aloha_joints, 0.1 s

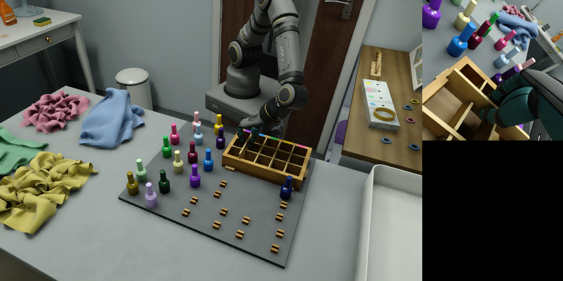R joints -69 25 -18 108 -22 72 139, 334 221 845, 2 2 -100, 24 -97 -2, 0, tips 13 34 105, 18 46 105, 4 47 105. Torso joints 472. Base. Camera 948 589 1439, -59 -50 -64, -65 76 1
[-1.201, 0.441, -0.311, 1.880, -0.385, 1.251, 2.429, 0.00, 0.013, 0.034, 0.105, 0.018, 0.046, 0.105, 0.004, 0.047, 0.105, 0.472, 0.000, 0.000, 0.000]

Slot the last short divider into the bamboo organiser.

[-1.198, 0.458, -0.309, 1.886, -0.384, 1.229, 2.437, 0.01, 0.014, 0.042, 0.102, 0.017, 0.041, 0.103, 0.004, 0.044, 0.104, 0.472, 0.000, 0.000, -0.001]
